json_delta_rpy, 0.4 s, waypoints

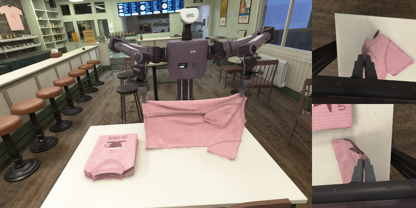R 377 -300 298, -17 -1 -98, -98 -6 17, 3. L 337 319 299, -17 -1 -99, 98 6 -17, 4. Base. Camera 1416 -132 752, -90 -8 -42, -6 100 -7

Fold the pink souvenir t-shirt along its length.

{"right": {"position": {"x": 1.6, "y": -0.3, "z": 0.1}, "rotation": {"roll": -0.1, "pitch": 0.3, "yaw": 0.0}, "grip": 0.01}, "left": {"position": {"x": 2.8, "y": 0.9, "z": -0.6}, "rotation": {"roll": -0.2, "pitch": 0.5, "yaw": 0.0}, "grip": 0.01}, "base": {"forward": 0.0, "left": -0.1, "turn_left": 0.0}}
